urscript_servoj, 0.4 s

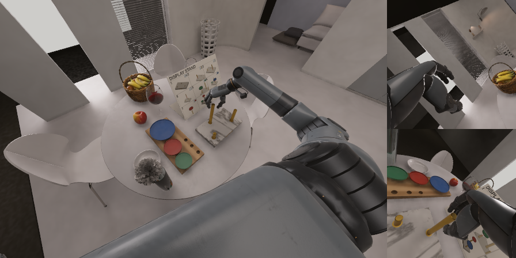R joints 12 61 -9 97 94 -68 -50, 545 -349 920, 4 8 -100, 50 86 9, 34, tips 17 22 123, 26 72 125, 6 73 125, -14 68 121. L joints 19 43 17 122 46 -67 5, 614 361 1238, 61 -9 -79, -77 19 -61, 60, tips 17 -9 124, 27 -85 125, 6 -85 125, -16 -85 121. Torso joints 705. Base. Head -24 55. Camera 116 -29 1448, 52 -23 -82, -41 -91 0
servoj([0.2078, 1.0628, -0.1650, 1.6900, 1.6339, -1.1814, -0.8801]) # right
rq_move(164) # right
set_thumb([0.017, 0.022, 0.123]) # right
set_index([0.026, 0.072, 0.125]) # right
set_middle([0.006, 0.073, 0.125]) # right
set_ring([-0.014, 0.068, 0.121]) # right
servoj([0.3348, 0.7427, 0.3007, 2.1219, 0.8114, -1.1764, 0.0844]) # left
rq_move(96) # left
set_thumb([0.017, -0.009, 0.124]) # left
set_index([0.027, -0.085, 0.125]) # left
set_middle([0.006, -0.085, 0.125]) # left
set_ring([-0.016, -0.085, 0.121]) # left
set_torso([0.705])
set_base([0.000, 0.000, 0.0000])
set_head([-0.4236, 0.9675])

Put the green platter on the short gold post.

servoj([0.2145, 1.1076, -0.1159, 1.7392, 1.6672, -1.2253, -0.8252]) # right
rq_move(145) # right
set_thumb([0.017, 0.017, 0.124]) # right
set_index([0.026, 0.076, 0.125]) # right
set_middle([0.006, 0.077, 0.125]) # right
set_ring([-0.015, 0.076, 0.121]) # right
servoj([0.3352, 0.7427, 0.2998, 2.1215, 0.8108, -1.1762, 0.0846]) # left
rq_move(95) # left
set_ring([-0.017, -0.086, 0.121]) # left
set_base([0.000, 0.000, -0.0001])
